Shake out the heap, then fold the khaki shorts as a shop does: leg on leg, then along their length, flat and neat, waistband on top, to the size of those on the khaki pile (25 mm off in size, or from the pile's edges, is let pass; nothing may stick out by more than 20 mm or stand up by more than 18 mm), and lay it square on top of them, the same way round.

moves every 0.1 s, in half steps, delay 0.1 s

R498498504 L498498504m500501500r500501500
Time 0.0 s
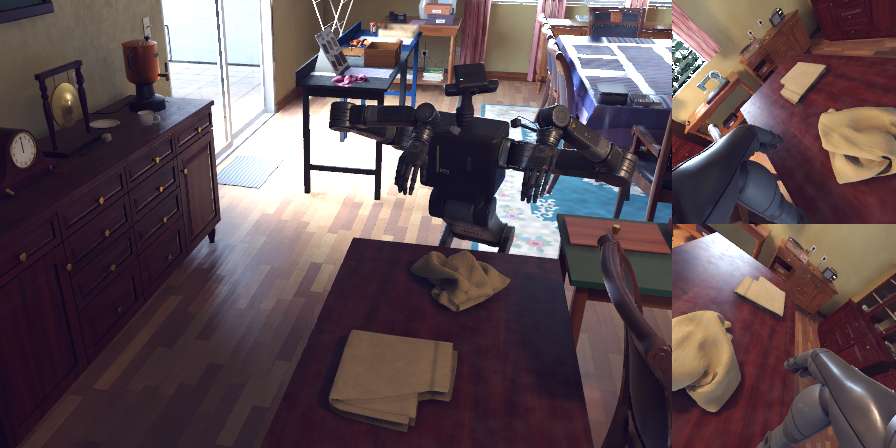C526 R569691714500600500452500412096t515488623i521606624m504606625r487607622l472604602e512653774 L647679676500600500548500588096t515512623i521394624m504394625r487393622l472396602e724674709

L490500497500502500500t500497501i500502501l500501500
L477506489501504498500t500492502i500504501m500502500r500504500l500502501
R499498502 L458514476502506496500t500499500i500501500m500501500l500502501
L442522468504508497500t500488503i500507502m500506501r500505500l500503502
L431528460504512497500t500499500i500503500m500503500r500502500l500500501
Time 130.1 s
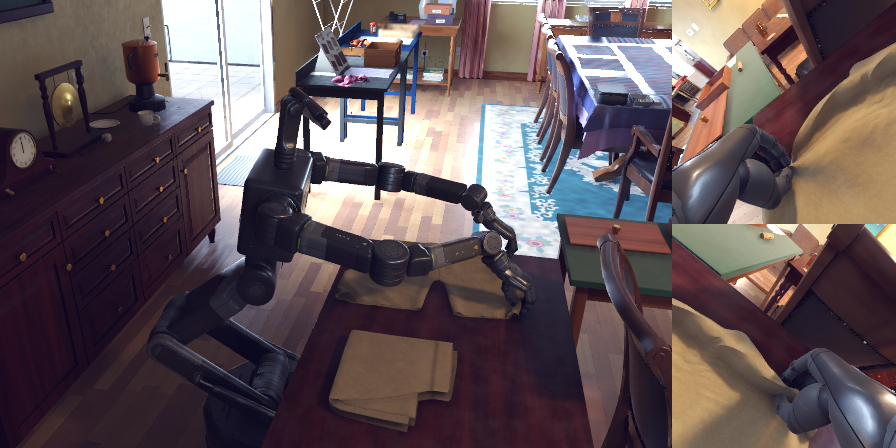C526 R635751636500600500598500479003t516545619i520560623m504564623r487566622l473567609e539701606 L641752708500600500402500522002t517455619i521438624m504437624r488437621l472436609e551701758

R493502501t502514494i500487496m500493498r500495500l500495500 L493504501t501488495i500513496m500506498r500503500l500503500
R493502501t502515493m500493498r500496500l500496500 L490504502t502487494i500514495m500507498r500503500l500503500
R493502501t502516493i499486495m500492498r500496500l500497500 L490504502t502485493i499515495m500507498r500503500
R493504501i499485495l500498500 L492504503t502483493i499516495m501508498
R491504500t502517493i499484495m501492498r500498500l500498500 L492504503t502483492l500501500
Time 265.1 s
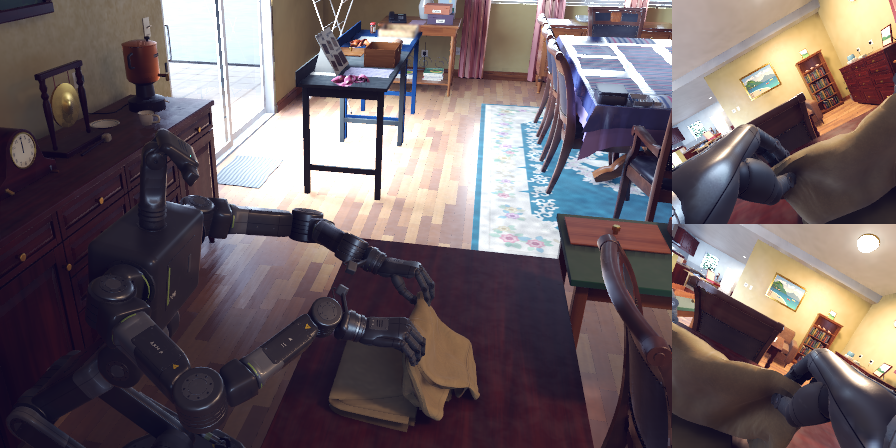C526 R547716533558581509581444482000t520543623i519561627m504556625r488550622l472552609e440705481 L558716583549581468419556517004t518460624i523441626m504441626r487446623l473447609e482707674

L490502502
R496498500
hold
hold
hold
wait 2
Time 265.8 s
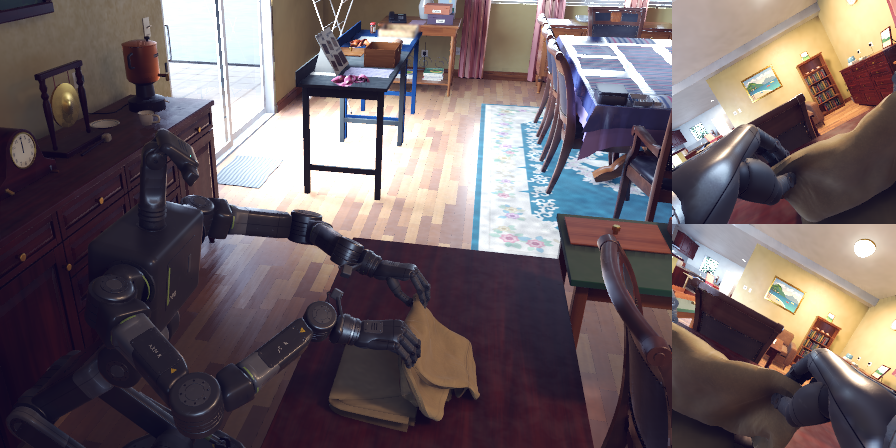C526 R546717533559580508580443482000t520543623i519561627m504556625r488550622l472552609e439706481 L557717583550580468420557517004t518460624i523441626m504441626r487446623l473447609e481708674

R500498500e503494499 L500498500
R501498498
R501498498 L500498500
L500496500499500497500
hold
hold
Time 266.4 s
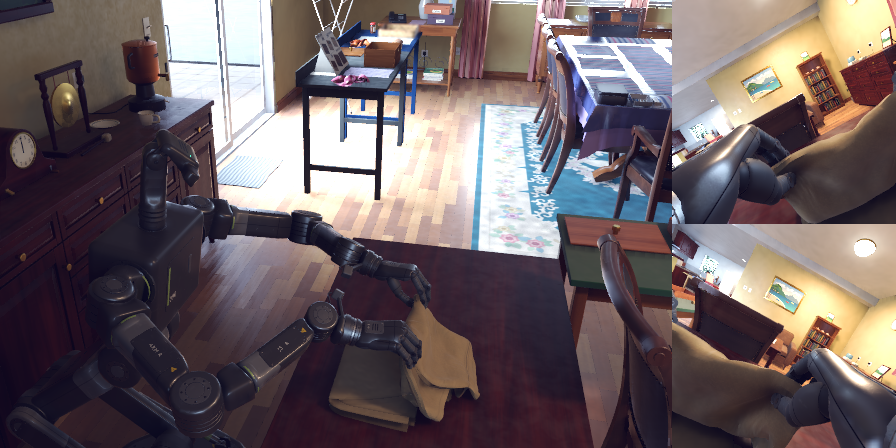C526 R546717533559580508580443482000t520543623i519561627m504556625r488550622l472552609e439705480 L557717583551580468420558517004t518460624i523441626m504441626r487446623l473447609e481709674

L497496501
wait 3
R493500501499500497500 L493500501
R489504504500500496500 L488504503499500497500
R483508503498500495500 L482508505498500495500
R480508506499500493500 L480510504499500493500
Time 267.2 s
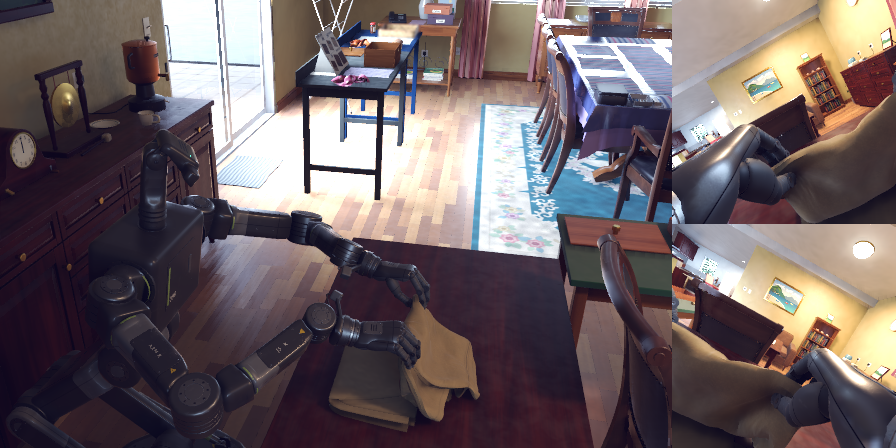C526 R545718533560579508579442482000t520543623i519561627m504556625r488550622l472552609e438707480 L556718583552579467421559517004t518460624i523441626m504441626r487446623l473447609e481710675

R478512505497500492500 L478512505499500493500e490512511
R475514506497500492500 L476514504499500493500
R475516506497500492500 L475514506497500492500
R475516506500500491500 L473516505497500492500
R475516506500500491500 L475514506497500492500
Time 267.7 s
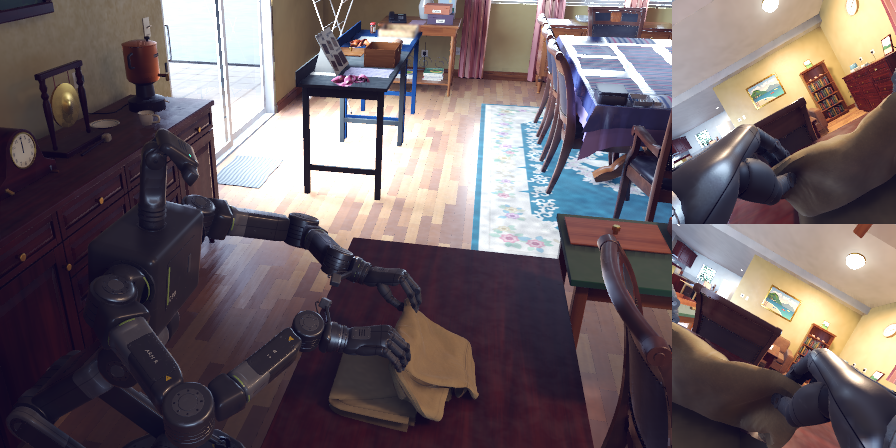C526 R540722534565575507575436484000t520543623i519561627m504556625r488550622l472552609e434713478 L551722584557575466425564516004t518460624i523441626m504441626r487446623l473447609e477715679

R475516506497500492500 L475514506500500491500
R475514506497500492500 L475516506500500491500
R475514506498500490500 L473516505497500492500
R475516506498500490500 L475516506497500492500
R475516506497500492500e484516497 L475516506497500492500
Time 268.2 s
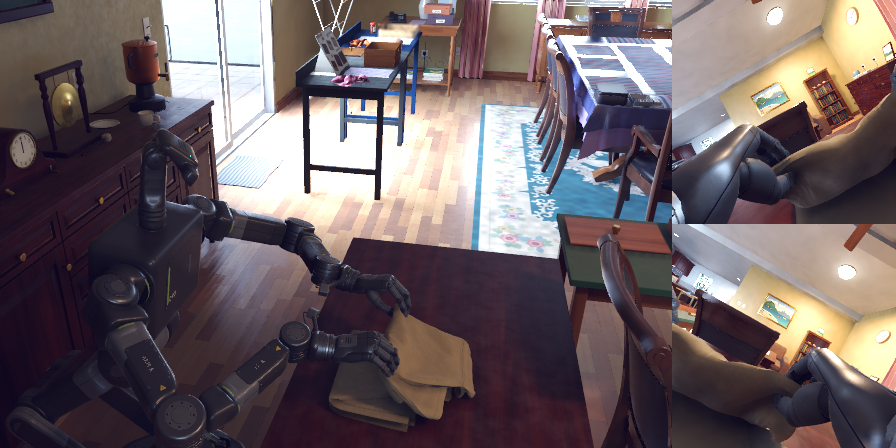C526 R534726536571570506570430485000t520543623i519561627m504556625r488550622l472552609e429719477 L545726585562571465429569515004t518460624i523441626m504441626r487446623l473447609e473720681

R475516506499500493500e485514495 L475516506497500492500
R475516506499500493500 L475516506497500492500
R475516506497500492500 L475516506500500491500e486514511
R476514504497500492500 L475514506500500491500
R475514506500500491500 L475514506497500492500
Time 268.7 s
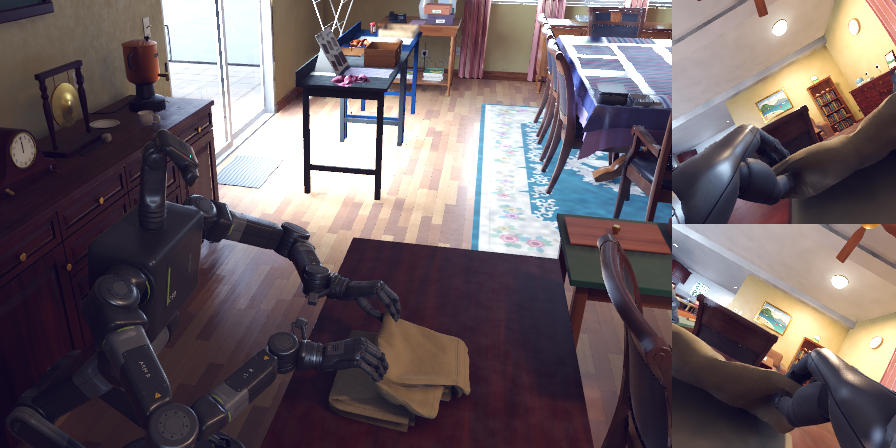C526 R528730537576565505565425486000t521543623i519561627m504556625r488550622l472552609e425723477 L539731586567565464435574514004t518460624i523441626m504441626r486446623l473447609e469725684

R475516506500500491500 L475516506497500492500
R475514506497500492500 L475514506499500493500
R473514505497500492500 L473514505499500493500
R473514505499500493500 L472514507499500493500
R473514505499500493500 L472512507497500492500
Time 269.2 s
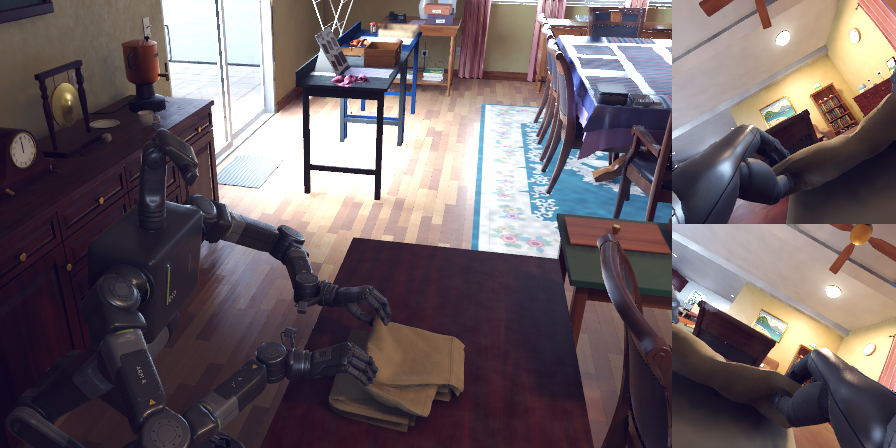C526 R522735538580560504560421487000t521543623i519561627m504556625r488550622l472552609e419728477 L533735588571560464440579513004t518460624i523441626m504441626r486446623l473447609e465730686

R475510506498500495500 L475510506
R477510507498500495500 L476510504498500495500
R480508506500500496500 L480508504
R485504504500500496500 L485506504500500496500
hold
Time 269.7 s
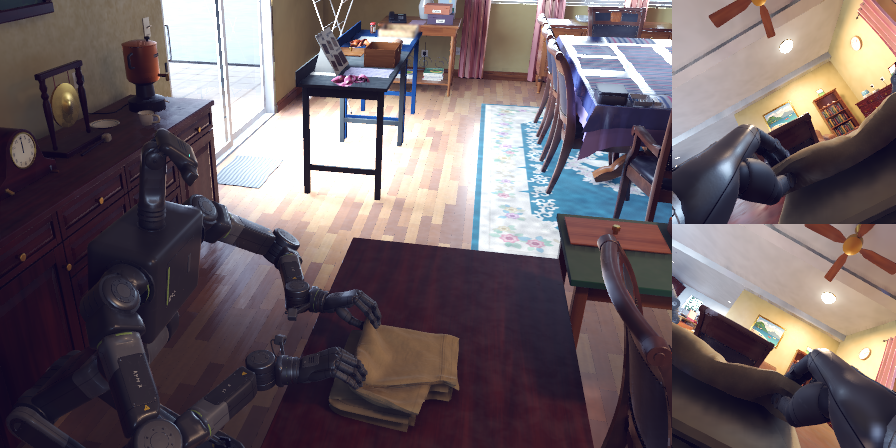C526 R517738539583556504556418488000t521544623i519561627m504556625r488550622l472552609e416731477 L528738589573557463443581512004t518460624i523441626m504441626r486446623l473447609e461733688

R497498501
L497498501
R497498501
Re505494498
hold
hold
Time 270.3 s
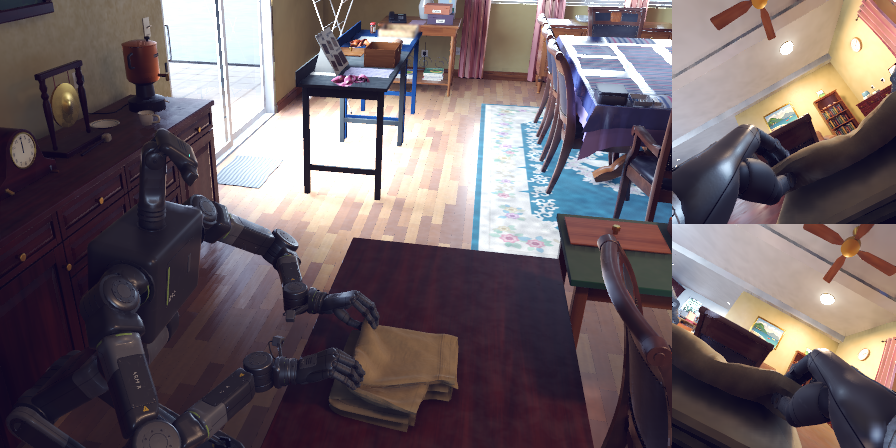C526 R517738540583555504555418488000t521544623i519561627m504556625r488550622l472552609e416731476 L527738589574556463444582512004t518460624i523441626m504441626r486446623l473447609e461733688

hold
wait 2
R496500500 L496500500e504494502
R493504501 L495502502
R490506502 L492506503
R490508502 L489508504499500497500
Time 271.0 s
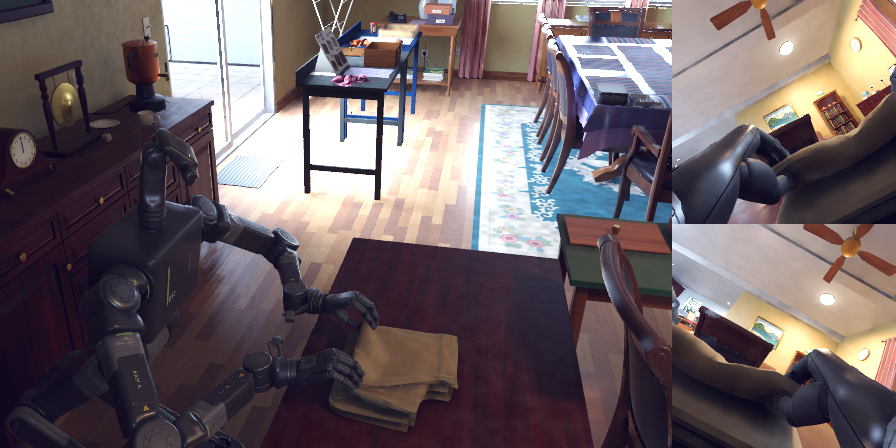C526 R516738539583556504556418488000t521544623i519561627m504556625r488550622l472552609e416731476 L527738589574556463444582512004t518460624i523441626m504441626r486446623l473447609e461733688

R488508501498502499500 L488510503
R488510503 L488508501
R489508504 L490506502
R493506501 L491504500
hold
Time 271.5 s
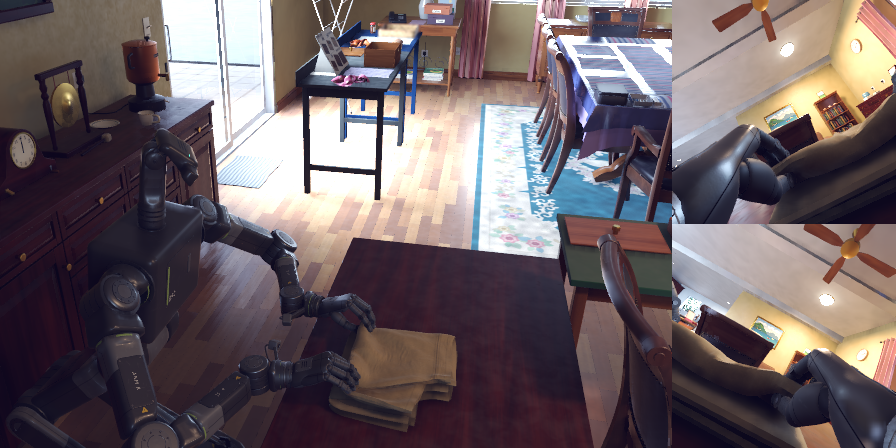C526 R514741540583555503555417488000t521544623i519561627m504557625r488550622l472552609e414733477 L525741590575555463445583512004t518460624i523441626m504441626r486446623l473447609e459734689

R496498500 L496500500
Lr502507497
hold
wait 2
R500496500501500498500t499527486 L500496500t502469485i497521492
R502494501t498518492i501481493m500494497r500502500l500502500 L500494500t500478490i497515494m500508496r500502498l499498500
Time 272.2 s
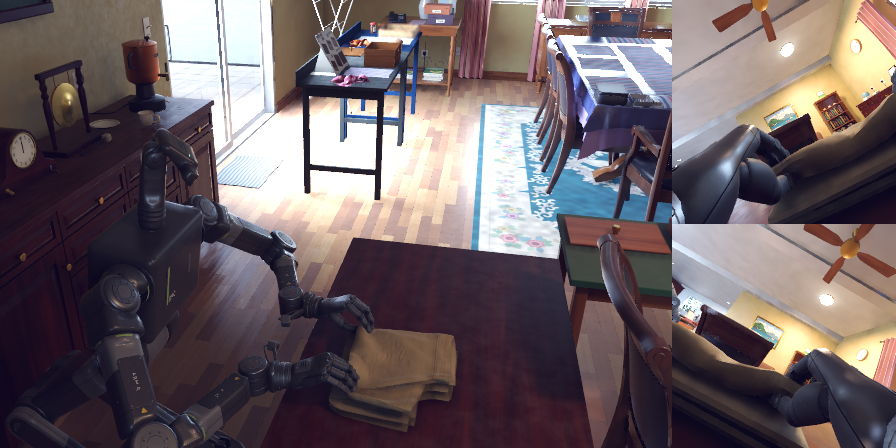C526 R513742540583555503555417488000t521544623i519561627m504557625r488550622l472552609e414733477 L524741590575555462445583512004t518460624i523441626m504441626r488447622l473447609e459735688

R501492503t496502499i502491497m500499499r500507500l500506500 L500492500499500497500t498494497i497506497m500503498r500497499l500495500
R501492503t495493502i502496499m500501500r500508500 L500492500t497503500i497501499m500501499r500494499
R501492503t494488501i502501498m500505499r500508500l500507500 L501494498t498508500i498497499m500496499r500491500l500492500
R502492501t494493501i501499499m500502500r500503500 L501492498t498505501i499499500m500498500r500494500
R502492501t496491500i500505499m500507500r500506500l500507500 L500492500t498507500i499494499m500494500r500494500l500493500
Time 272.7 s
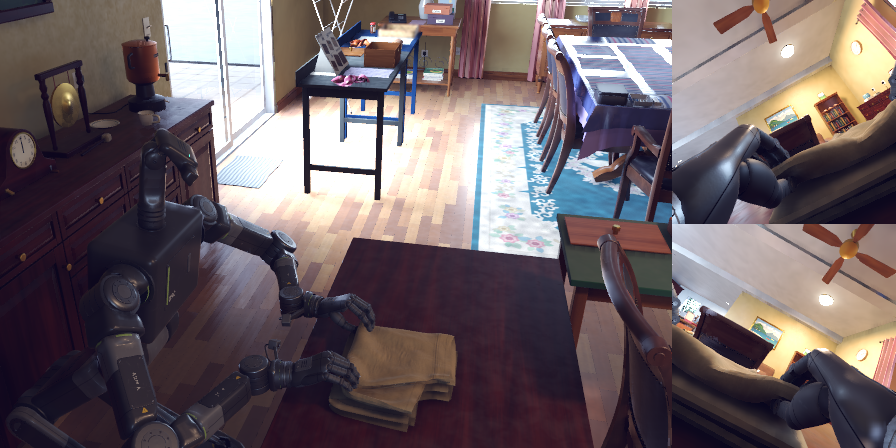C526 R514740540584555503555417488012t516533625i521560625m504560625r488559622l472560609e414733477 L525740589575554462446583512013t516467624i521440625m504439625r487439622l473440609e459735688

Rt498495500i500502500m500502500r500503500 L500492500i500497500m500497500r500497500l500495500
R500494500t499492499i500506500m500505500r500507500l501507500 L500494500t499506500i500495500m500495500r500495500l500494500
R500492500t501499499i500502500m500502500r500503500l501503500 L501492498t500501500i500498500m500498500r500498500
R502492501t502498500i500506500m500505500r500506500l500506500 L501492498t501503500i500495500m500495500r500495500l500495500
R502494501t502500500i500503500r500503500l500504500 L501492498t501500500i500497500m500498500r500498500l500497500
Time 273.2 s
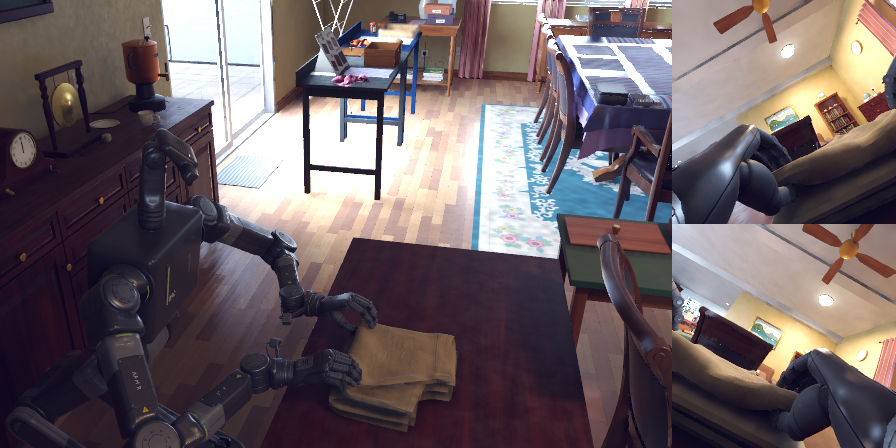C526 R515739540584555503555417488026t513525624i521565625m504566625r488566622l473568609e415732477 L525739589575554462446583512025t514474625i521434625m504434625r487433622l472431609e460734688

R500494500t501496500i500506500m500506500r500506500l500506500 L502494501t500504500i500495500m500495500r500495500l500495500
R500492500t500498500i500503500m500503500r500503500l500502500 L502492501t500502500i500498500m500498500r500498500l500498500
R501492498t500495500i500505500m500505500r500505500l500505500 Lt500505500i500495500m500495500r500495500l500495500
Rt500498500i500503500m500502500r500502500l500503500 L500492500t500502500i500498500m500498500r500498500l500498500
R501494498t500495500i500505500m500505500r500505500l500506500 L500492500t500505500i500494500m500494500r500494500l500494500
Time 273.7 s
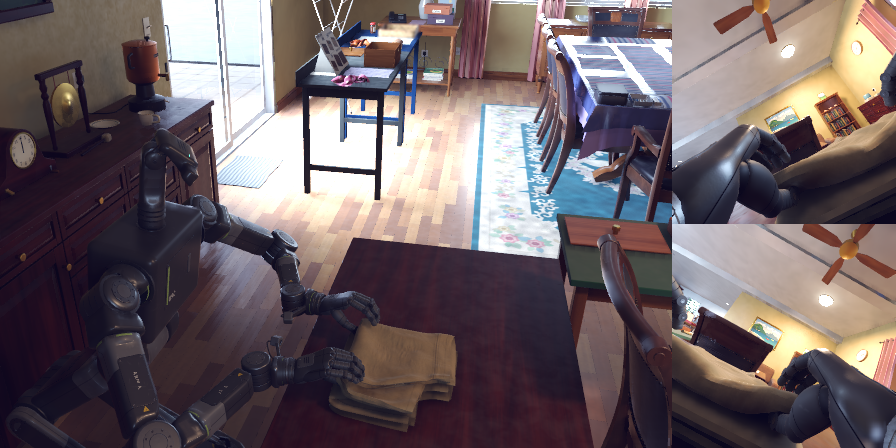C526 R515738540584555503555417488037t515521624i521573625m504573625r488573622l472575609e416732477 L526738589575554462446583512036t515479625i521428625m504428625r487427622l472425610e460734688

R500492500t500498500i500502500m500502500r500502500l500502500 L500492500t500502500i500498500m500498500r500498500l500498500
R502492501t501495500i500505500m500505500r500505500l500505500 L502494501t500506500i500494500m500494500r500494500l500494500
R500494500t501498500i500502500m500502500r500502500l500502500 L500494500t500502500i500499500m500499500r500499500l500499500
R494494499t500496500i500504500m500504500r500504500l500504500 L495494502t500504500i500496500m500496500r500496500l500496500
R485494499502500501500t500498500l500502500 L486494506501500503500t500501500i500498500m500498500r500498500l500498500
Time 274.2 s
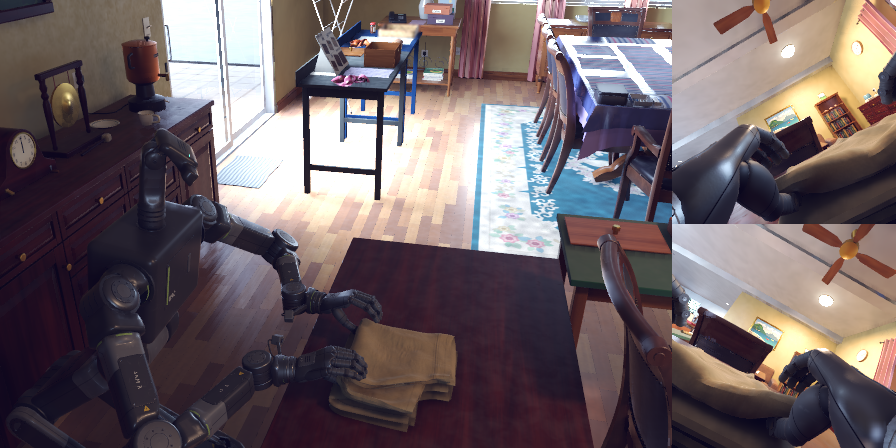C526 R516737540584555503555417488047t515516624i521578625m504578625r488578622l472581610e416731477 L527737589575554462446583512047t515484625i521423625m504422625r487422622l472420610e460733688

R476496499501500503500t500497500i500503500m500503500r500504500l500503500 L479496512500500504500t500503500i500496500m500496500r500496500l500496500
R470496499500500504500r500502500e487490485 L473494516500500504500i500498500m500498500r500498500l500498500
R464496496502500505500t500497500i500503500m500503500r500503500l500502500e484486483 L469496518502500505500t500503500i500497500m500497500r500497500l500497500
R461494497501500507500 L466494519502500505500
R457494497503500508500t500498500i500502500m500502500r500502500l500502500 L464496520503500508500t500503500i500498500m500498500r500498500e493484523
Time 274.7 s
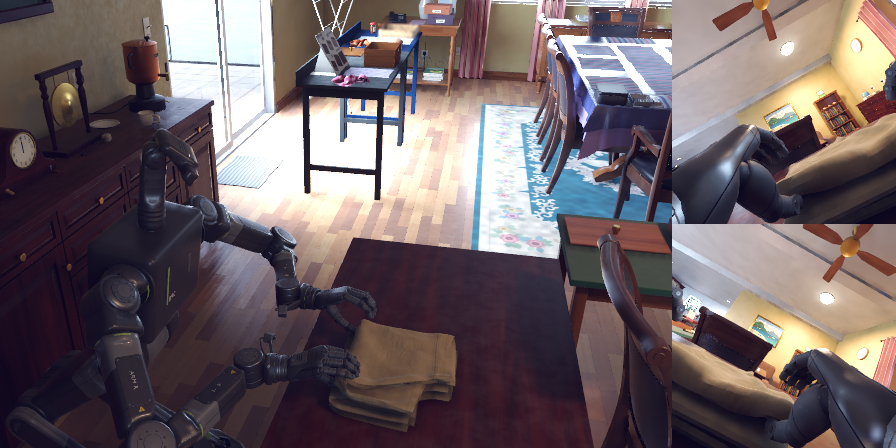C526 R509736539582557504557419487056t515512624i521582625m504582625r488583622l472585610e412729474 L521736592573557463443581512055t515488625i521418625m504418625r487418622l472415610e458732692

R460494496502500510500t500498500i500502500m500502500r500502500 L465494521502500510500i500498500m500498500r500498500l500499500
R469490494504500511500 L474490516503500512500
R478486496503500512500 L482486514502500514500
R485474495504500515500 L489474508504500515500
R489462495503500517500 L494462508503500517500
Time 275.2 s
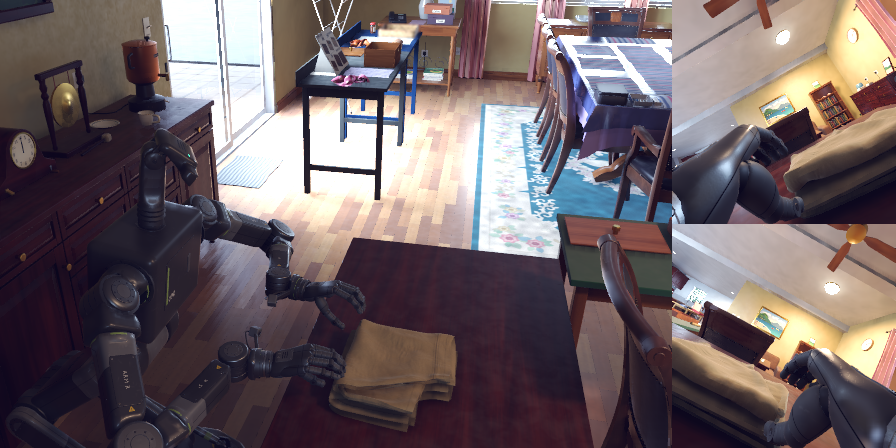C526 R502735538577564505564424485060t515510624i522584625m503584625r488585622l472586610e409727471 L514735596568564464436575514059t514490625i521416625m504416625r487415622l472413610e457728696

R494452495505500518500 L495454506505500518500
R495452497504500520500 L497452507505500518500
R499456497504500520500e527458491 L500454504505500518500
R503460499503500517500 L505458503505500518500
R508460497505500518500 L509460500505502518500e528460493
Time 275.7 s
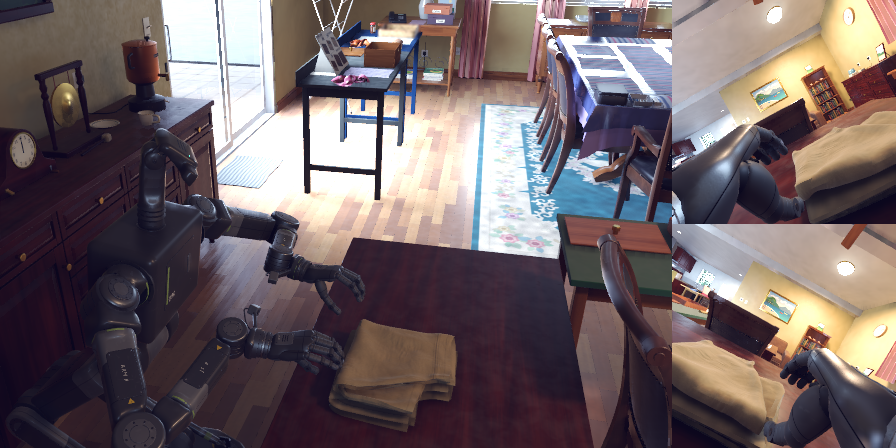C526 R500724537564576507576437483060t515509624i522584625m503584625r488585622l472586610e415716468 L513724598556576467424563516059t514490625i521416625m504416625r487415622l472413610e464719696

R511462496504500520500 L511464501504500520500e528460492
R514460494504500520500 L513462500504500520500
R514464494505500518500 L516464499504500520500
R514464494505500518500 L517462497505500518500
R517464493505500518500 L519464498505500518500
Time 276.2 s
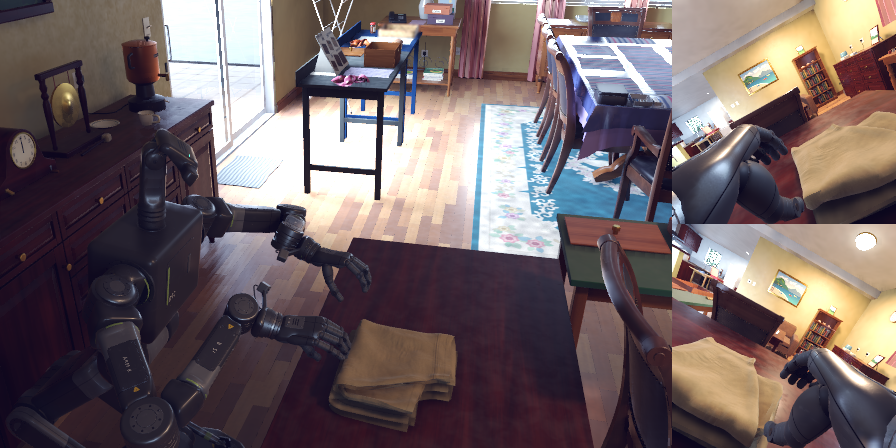C526 R503716536551585510585451481060t515509624i522584625m503584625r488585622l472586610e422708468 L517716598542585469415548519059t514490625i521416625m504416625r487415622l472413610e471710693

R519464493505500518500 L519464498503500517500
R517464493503500517500 L519466498503500517500
R516466494502500519500 L518466500506500516500
R515466492500500518500e528464511 L516466499507498517500
R516468494498500519500e530462512 L516466499510498516500
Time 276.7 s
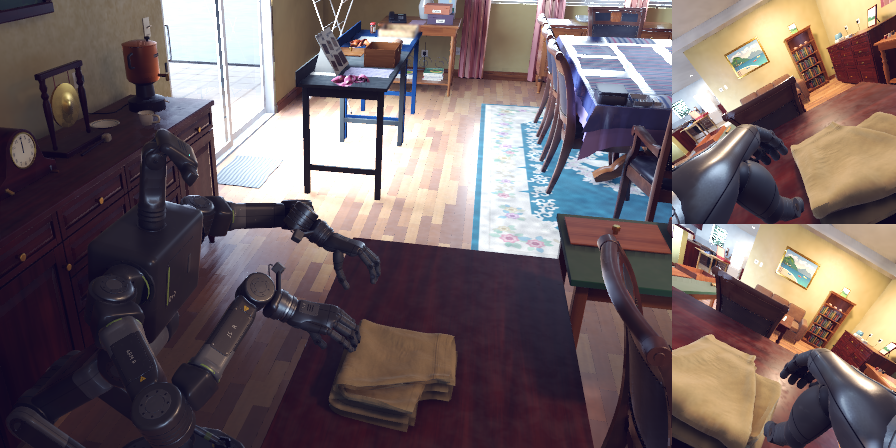C526 R507708535536592513592467480060t515509624i522584625m504584625r488585622l472586610e429701471 L521708598528592473408534520059t514490625i521416625m504416625r487415622l472413610e476703688

R514468494496502518500 L515466496510498516500
R515468496496502518500 L516468499511498514500
R516468494496502518500 L516468499511498514500
R516470494498502517500 L516470499511498514500
R513474495498502514500 L512474497509498513500
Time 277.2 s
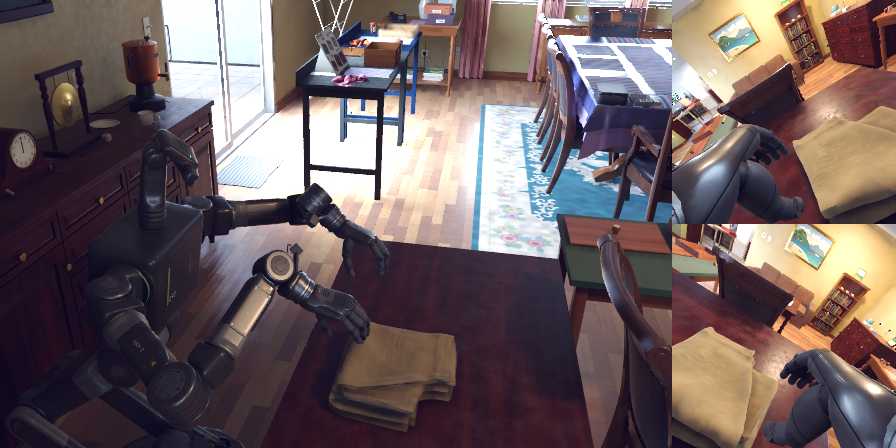C526 R511701533522597510596480480060t515509624i522584625m504584625r488585622l472586610e435694474 L525701597517597481404520521059t514490625i521416625m504416625r487415622l472413610e481696681

R508478497498502513500 L510480498508500511500
R505484498497500510500 L507484499505500507500
R503490499
L497494501
R497498501
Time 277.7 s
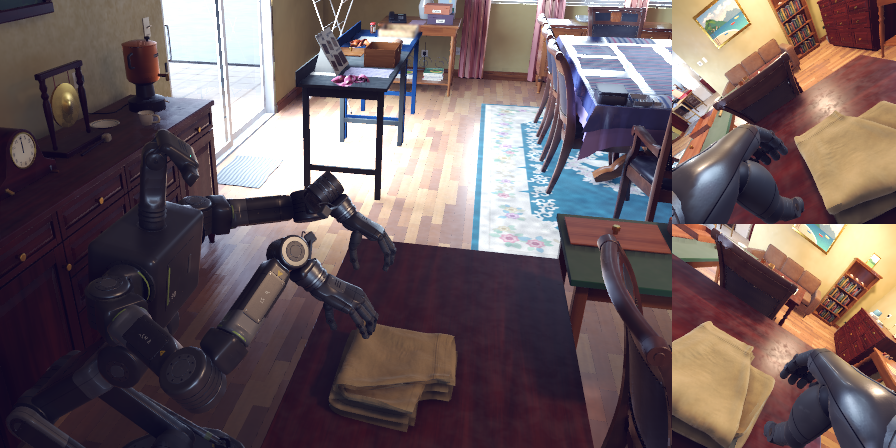C526 R513697532513599508597489479060t515509624i522584625m504584625r488585622l472586610e440689478 L527697597508599487403511521059t514490625i521416625m504416625r487415622l472413610e484691676

hold
hold
Lt505498500i500496500m500499500
Lt531482498i501484498m500488502r500495500l500499499
Lt552458486i503460488m500464498r499485500l498495498
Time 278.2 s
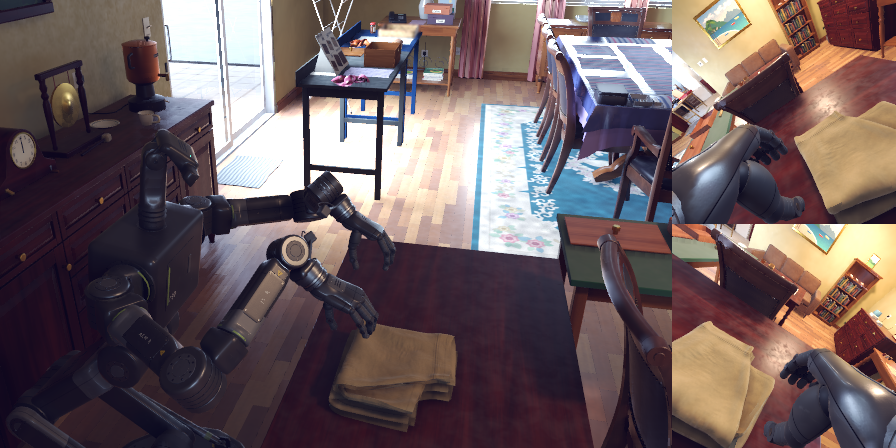C526 R513697532513599508597489479060t515509624i522584625m504584625r488585622l472586610e440689478 L527697597508599487403511521060t525486625i521410625m504412626r487414622l472413609e484691676

Lt549437468i505452478m500451490r498465493l493479490
Lt518429456i504462476m501454482r496449479l490471483
Lt489444461m501472484r496460478l491474481
Lt481469480i501492491r498479484
Lt488489493m500491491r499493492l498494494
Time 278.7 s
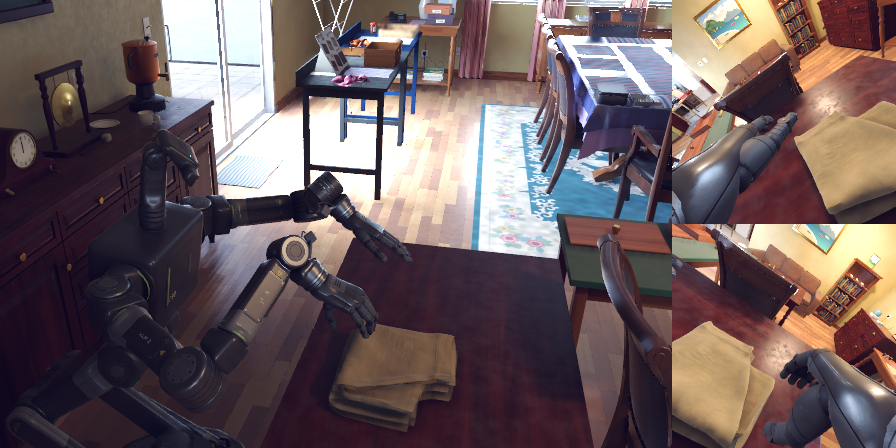C526 R513697532513599508597489479060t515509624i522584625m504584625r488585622l472586610e440689478 L527697597508599487403511521028t561400576i526358599m505353609r483358601l461381589e484691676

Lt495496498m500493493r500497497l499496496
Rt505502501i500504500
Rt529517499i501516498m500512501r500504500l500501499 Lt498499500
Rt550541487i503540488m500536498r499515499l498508497 Lt498499500l500500499
Rt549562469i504545480m501550490r497535493l493519491 Lt497499500l500500499
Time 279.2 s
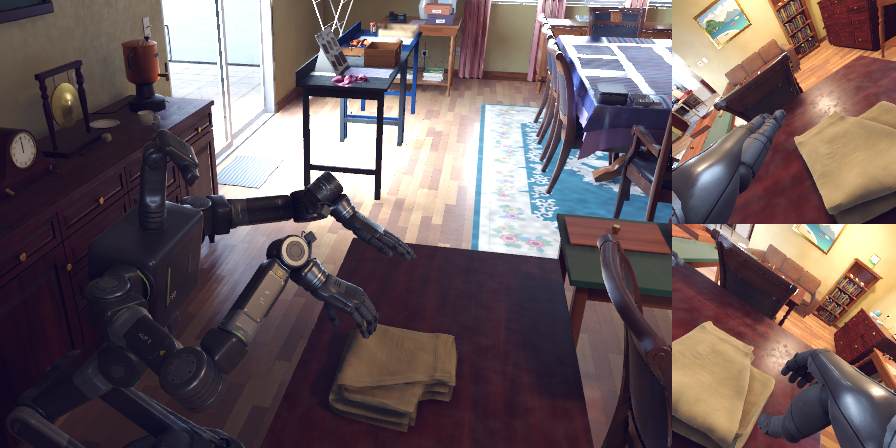C526 R513697532513599508597489479061t534518625i522595624m503592626r488588622l472587609e440689478 L527697597508599487403511521029t556396574i526357597m505346602r482355598l460377585e484691676

Rt520570456i504536477m501547481r495551479l491527485 Ll500500499
Rt490557462i502520483m501532480r496541478l492524484 Lt500500501
Rt484532477i501510490l494518484 Lt502501500
Rt492511492m500508492r499507493 Ll500500501
Rt494503499 Lt498499500
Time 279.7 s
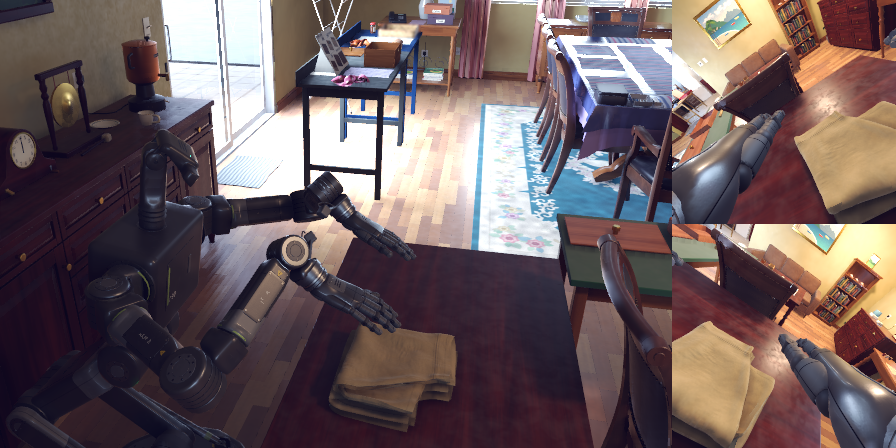C526 R513697532513599508597489479030t560602574i526642598m504652604r482644599l461621588e440689478 L527697597508599487403511521030t556396574i526357597m505346602r482355598l460377584e484691676

R497500501t495502500i500501499m500502498l500499500 L498500499t499499500
R496506503499500497500l500499500 L496508498501502498500t499500500
R494516504497498496500 L493516497502502496500t501500500e497504507
R493524505497498496500l499504495 L491522496501502494500
R492526507498496495500 L490526493501502494500
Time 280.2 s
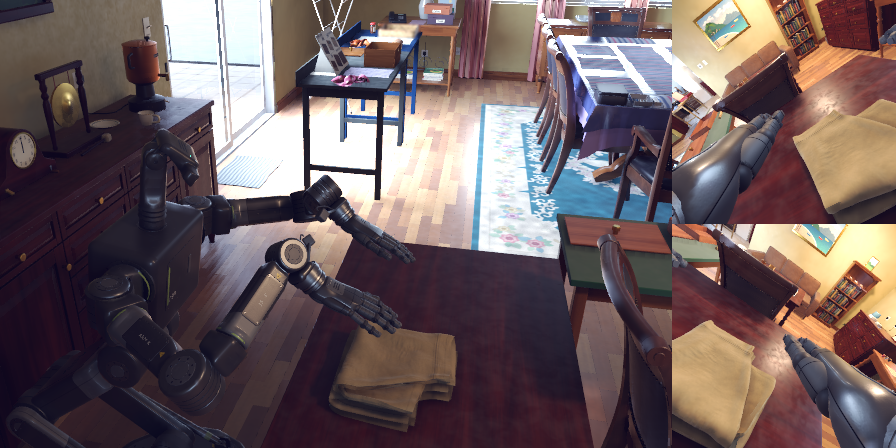C526 R513699533514599507597487480030t555604574i527643597m504654602r482644598l461619590e439690477 L526699597510599487403513522029t555396574i526357597m505346602r482355598l460377585e483692677

R491530509496496494500 L488532492501504494500
R493532510496496494500 L488534492501504494500
R493534510496496494500 L488534492499504493500
R492534512497496492500l500499501 L488534492499504493500
R491534509497496492500l500502497 L488534492500504491500
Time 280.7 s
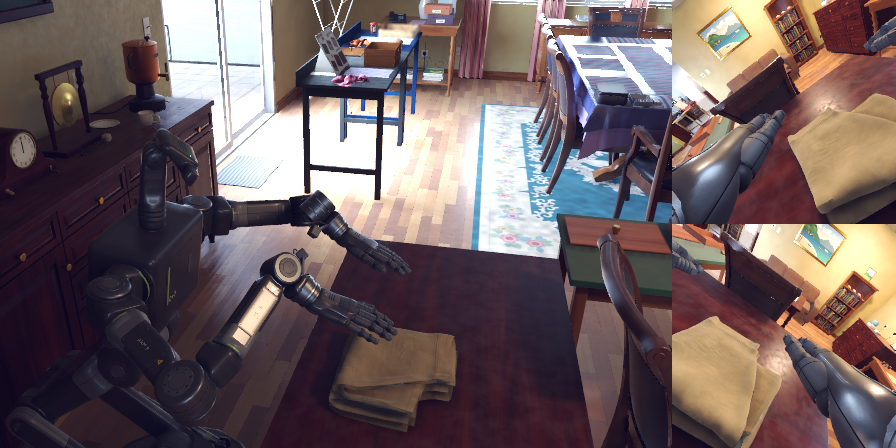C526 R511709535520598505597481484030t555604574i527643597m504654602r482644598l460620588e436696476 L524709594516598487405519526029t556396574i526357597m505346602r483355598l460377585e482698679

R491532509496496494500 L488534492502504492500
R493532510496496494500 L488534492501504494500
R493534510496496494500 L488532492501504494500
R493534510496496494500 L490534493499504493500
R493534510496496494500e489516495 L490534493499504493500
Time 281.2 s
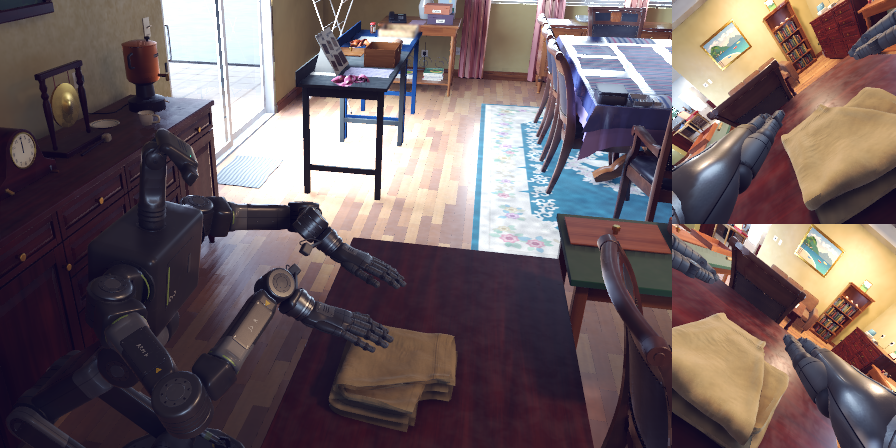C526 R510718537525597503596475488030t555604574i527643597m504654602r482644598l461621588e434702475 L522718592522597487408525529029t556396574i526357597m505346602r483355598l460377585e480704680

R492534512496496494500 L489534490501504494500
R493534510496496494500 L489532490502504492500
R493534510497496492500 L489532490500506491500
R493534510497494492500 L488534492499506493500
R494534513499494493500 L488534492499506493500e493516505
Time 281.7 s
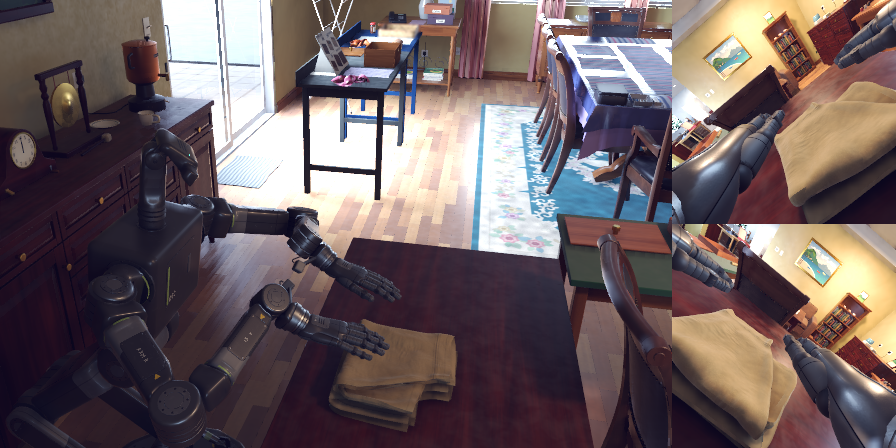C526 R509727540531595501595469493030t555604574i527643597m504654602r482644598l461621588e431707474 L520727590528595486411531533029t556396574i526357597m505346602r483355598l460377585e478710681

R494532513499494493500 L489534490499504493500
R494534513499494493500 L489534490499506493500
R494532513497494492500 L487532489497506492500
R494534513497494492500 L489534490498506490500
R493534514497494492500e490518502 L489534490499506493500
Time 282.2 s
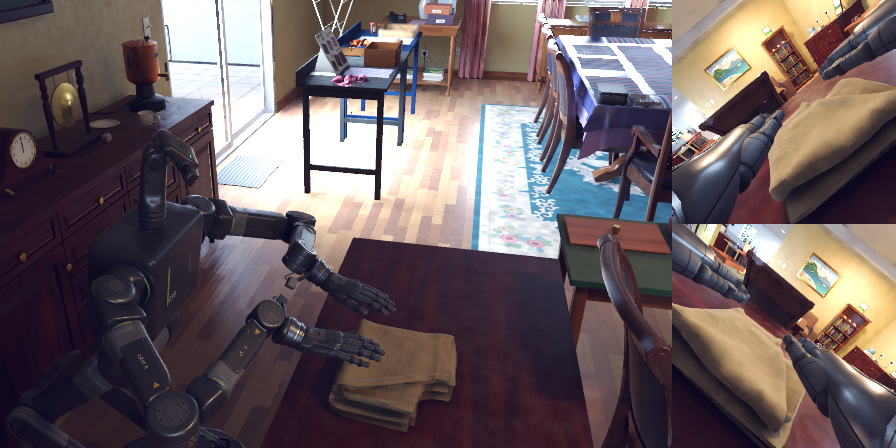C526 R508736543537593501593463498030t555604574i527643597m504654602r482644598l461621588e428713474 L518736587533593483415537537029t556396574i526357597m505346602r483355598l460377585e475715683

R494534513499494493500 L491534491499506493500
R496532509499494493500 L491534491497506492500
R497536507499494493500 L492536494497506492500
R497536505499496493500 L495534497499504493500
R496536503498498495500 L497534501500502496500
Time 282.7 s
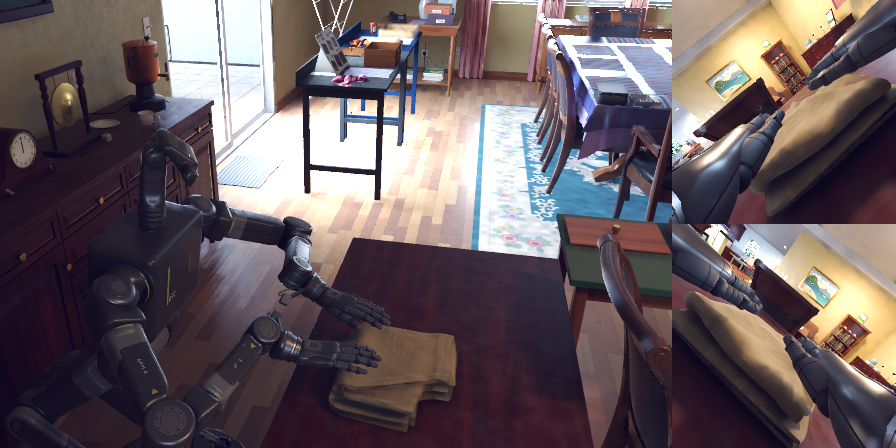C526 R507745545543590502590457503030t555604574i527643597m504654602r482644598l461621588e425719474 L516745585538590481419543541029t556396574i526357597m505346602r483355598l460377585e472721684

R497534501 L497534501e491512505
R497532501 L500532500
R499526502 L498526499
R500522500 L498522499
R500512500 L497512501
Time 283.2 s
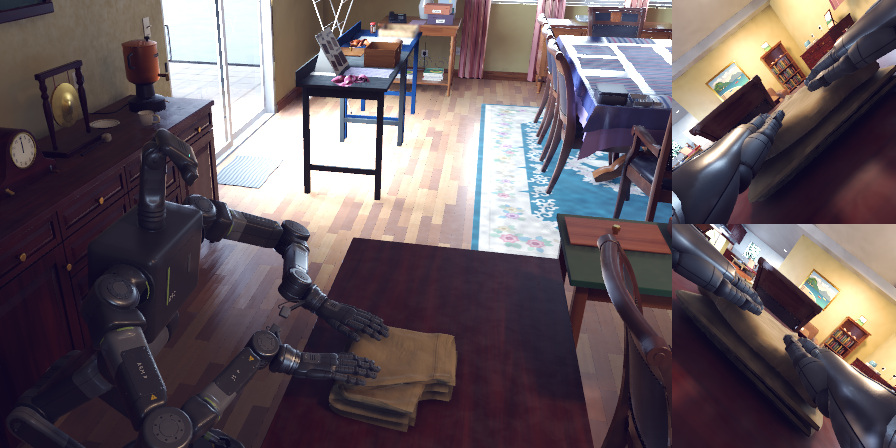C526 R507753545544590502590456504030t555604574i527643597m504654602r482644598l461621588e423723475 L516753585539590481420543541029t556396574i526357597m505346602r483355598l460377585e470724684

hold
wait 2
R497500501 L498500499
R497506501 L498506499
R497512501 L498512499
R498512499 L499512502
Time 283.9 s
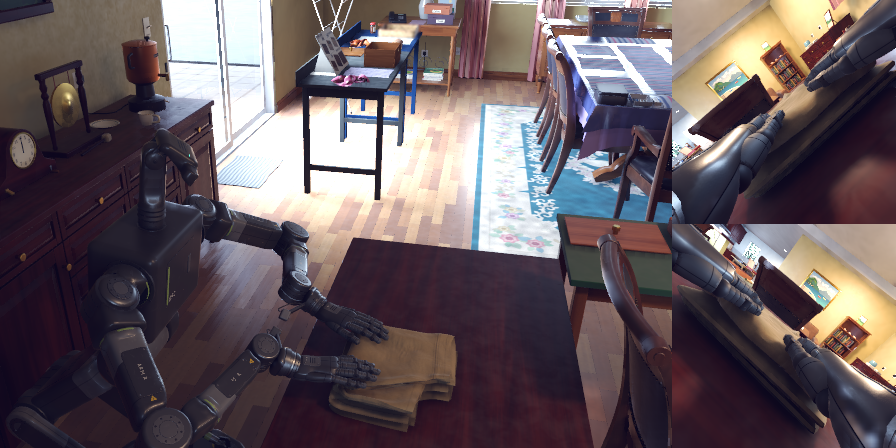C526 R507754545544590502590456504030t555604574i527643597m504654602r482644598l461621588e422724475 L516754585539590480420543541029t556396574i526357597m505346602r483355598l460377585e469725684

R498510499 L499512502
R498512499 L499512502
R497512501 L497512501
R499510502 L498508499
R500506500 L498504499
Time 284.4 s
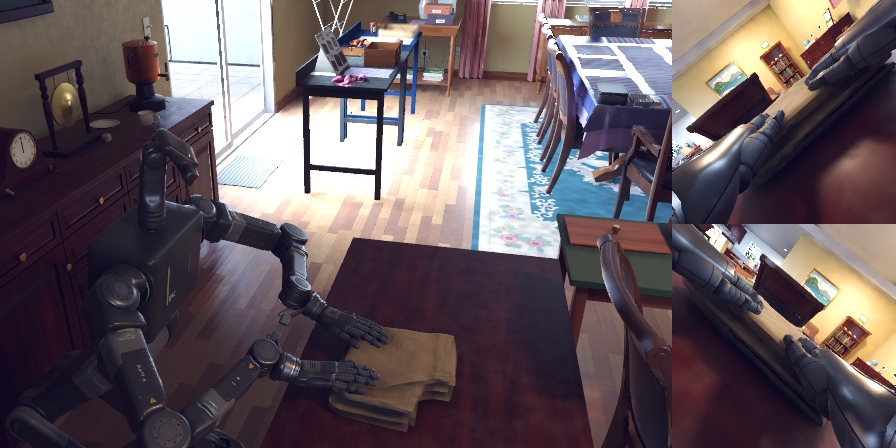C526 R507758545544590502590456504030t555604574i526643596m504654602r482645597l461621588e421726476 L516758585539590481420544541029t556396574i526357597m505346602r482355597l460377585e468727684

hold
R498502499 L497504501
Lt500501501l500500499
R498504499m500499501r501500500
Ri501500501 L499504502
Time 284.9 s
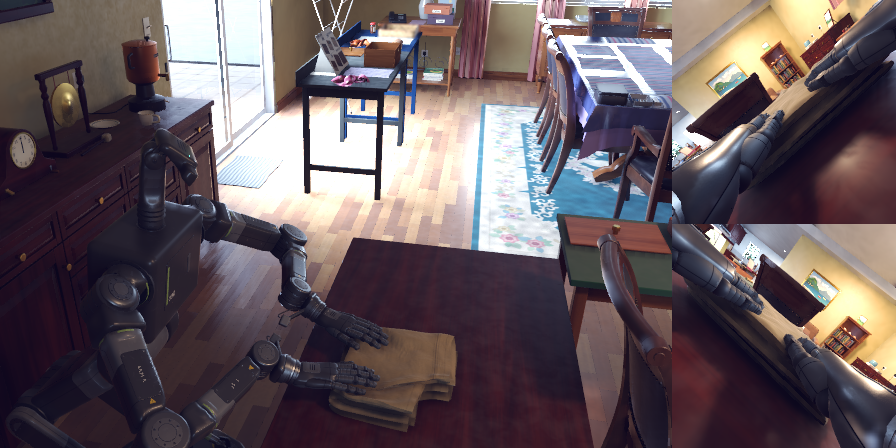C526 R507759545545590502589455504030t555604574i526644596m504654601r482645597l461621588e421726476 L516758585539590480420544541029t555396574i526357596m505346602r482355597l460377585e468727684

R498504499t501499501 Li501500501l501501500
L499504502
R498504499i501500500
Ri500500499r500499501 L497506501m500501501l500502503
R497506501t500499502
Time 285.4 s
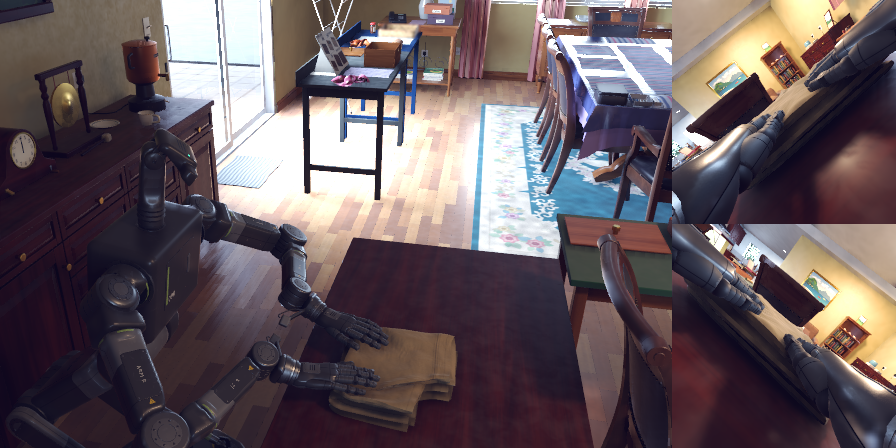C526 R507759545545589502589455504030t556604574i527644596m504654601r483645597l461621588e421726476 L516758585540590480420544541030t556396574i527356597m505346602r482355597l461378584e468727684

Rm500499501 Lm499501501
Li500501500l500500501
Ri500501498 L499506502t500500502r500501501l500499500
R498506499i500501497 Ll500499499
Ri500501497
